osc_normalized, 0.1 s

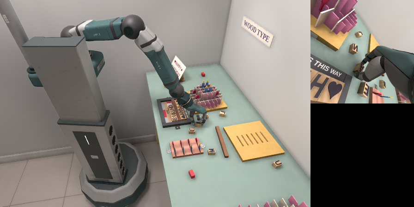R -78 -637 23, -21 -5 -98, 4 -100 4, 14, tips 15 26 124, 15 67 125, 7 44 68. Base. Camera -833 -525 824, 74 12 -66, 11 -99 -5

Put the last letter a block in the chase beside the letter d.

[0.010, 0.010, 0.044, 0.014, -0.035, -0.041, 1.00, 0.000, 0.000, 0.000, 0.000, 0.000, 0.000, 0.000, 0.000, 0.000, 0.000, 0.000, 0.000]
